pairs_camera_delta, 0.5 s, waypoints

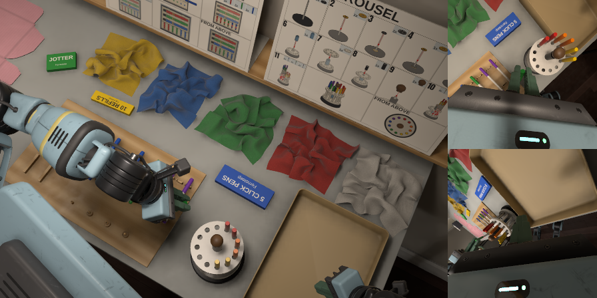R 201 284 962, -39 5 92, 44 89 14, 0. L -86 116 1006, 46 32 83, 11 91 -41, 10. Base. Camera 1163, 0 -42 -91

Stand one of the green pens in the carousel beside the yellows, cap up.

R: position x=+0 y=-1 z=+0 grip=+1 | L: position x=+28 y=+41 z=-75 rotation rx=-2.7 ry=+29.9 rz=+10.0 grip=-10 | base forward=+0 left=+0 turn_left=+0.0
